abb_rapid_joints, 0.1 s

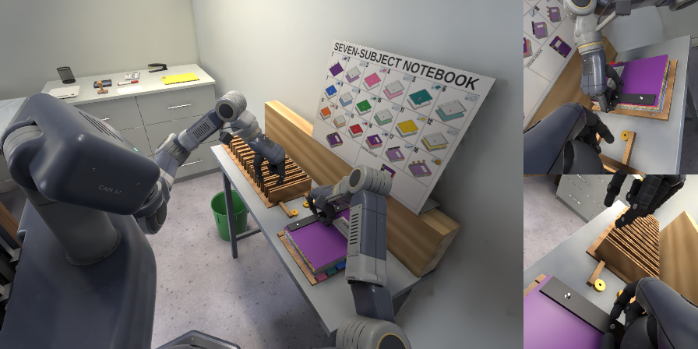R joints 5 82 -53 63 86 -88 -35, 524 73 42, 0 1 -100, 3 100 1, 10, tips 17 29 106, 18 64 108, 6 45 63, -10 43 56, -22 42 51. L joints 60 90 -49 102 101 -93 -1, 435 203 124, 0 0 -100, -68 73 0, 22, tips 15 -21 125, 15 -72 125, 6 -44 74, -10 -40 66, -22 -39 60. Torso joints 337. Base. Camera 133 -320 594, 37 71 -60, 88 -47 -1
T_ROB_R: MoveAbsJ [4.8,81.6,-52.6,62.8,85.8,-87.6,-34.8], vmax, fine, tool0;
T_ROB_R: g_MoveTo 10.2;
T_ROB_R: Set_thumb [17.5,29.2,106.3];
T_ROB_R: Set_index [18.1,64.0,107.6];
T_ROB_R: Set_middle [6.3,44.8,62.6];
T_ROB_R: Set_ring [-10.3,42.8,56.0];
T_ROB_R: Set_little [-22.0,42.1,51.1];
T_ROB_L: MoveAbsJ [59.7,89.7,-49.0,102.1,100.6,-93.0,-0.8], vmax, fine, tool0;
T_ROB_L: g_MoveTo 22.3;
T_ROB_L: Set_thumb [14.6,-20.7,124.9];
T_ROB_L: Set_index [15.0,-72.3,125.2];
T_ROB_L: Set_middle [6.3,-43.5,74.1];
T_ROB_L: Set_ring [-10.0,-40.1,65.9];
T_ROB_L: Set_little [-21.7,-39.2,59.8];
Set_torso [336.9];
Set_base [0.0,0.0,0.0];

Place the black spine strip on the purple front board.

T_ROB_R: MoveAbsJ [4.8,81.5,-52.6,63.0,85.8,-87.6,-34.7], vmax, fine, tool0;
T_ROB_R: g_MoveTo 0.0;
T_ROB_R: Set_thumb [17.7,33.2,104.1];
T_ROB_R: Set_index [19.1,57.4,104.8];
T_ROB_R: Set_middle [6.3,44.8,62.5];
T_ROB_R: Set_ring [-10.5,43.0,55.7];
T_ROB_R: Set_little [-21.6,42.1,51.2];
T_ROB_L: g_MoveTo 22.0;
T_ROB_L: Set_thumb [14.9,-20.6,124.6];
T_ROB_L: Set_index [14.6,-72.2,125.3];
T_ROB_L: Set_middle [6.3,-43.5,74.2];
T_ROB_L: Set_ring [-10.3,-40.2,65.7];
T_ROB_L: Set_little [-21.3,-38.8,59.7];
